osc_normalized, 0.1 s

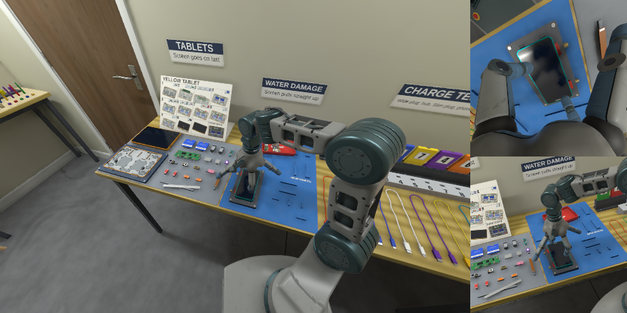R 452 93 67, 0 -1 -100, 100 5 0, 83, tips 0 -51 157, 124 0 138, 0 51 157, -124 0 138. Base. Camera 21 161 632, 70 -2 -72, -3 -100 0

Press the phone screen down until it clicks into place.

[-0.030, -0.014, 0.100, 0.000, 0.000, 0.000, -0.03, 0.000, 0.000, 0.000, 0.000, 0.000, 0.000, 0.000, 0.000, 0.000, 0.000, 0.000, 0.000, 0.000, 0.000, 0.000]
